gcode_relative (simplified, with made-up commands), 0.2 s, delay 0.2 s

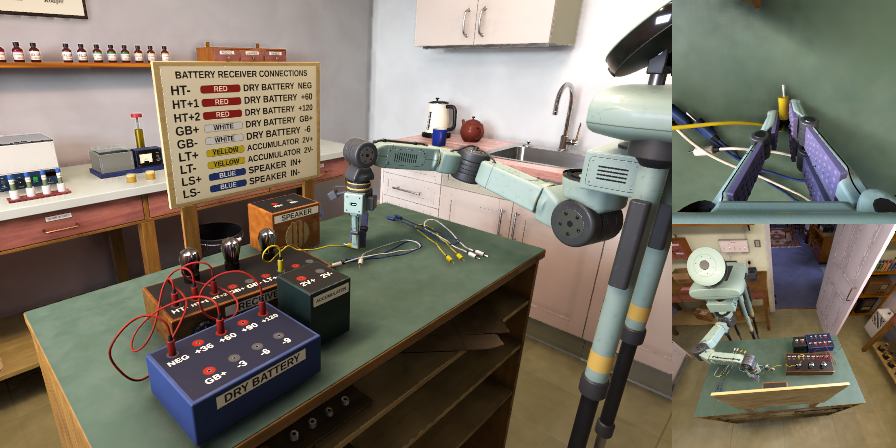R 700 262 18, 1 1 -100, 43 -91 0, 10. Base. Camera -72 1071 482, 68 -64 -35, -68 -73 1

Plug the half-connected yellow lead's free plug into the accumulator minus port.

G91 G1 X-11.3 Y5.4 Z26.7 A2.7 B-2.0 C-4.2 S0.0
